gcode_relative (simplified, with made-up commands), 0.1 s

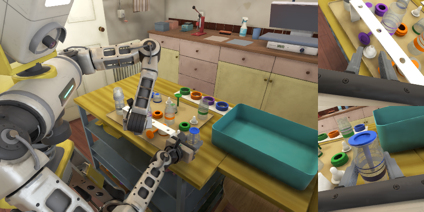R 511 103 53, 71 68 -19, 69 -73 0, 50. L 280 202 80, -4 80 -60, 100 5 0, 33. Base. Camera 337 -503 603, 4 85 -53, 100 -6 -2

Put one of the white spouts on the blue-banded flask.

T1 G91 G1 X0.0 Y0.0 Z0.0 A0.0 B0.0 C0.0 S40.4
T2 G91 G1 X-0.3 Y0.1 Z-3.6 A0.5 B0.0 C-2.4 S33.1
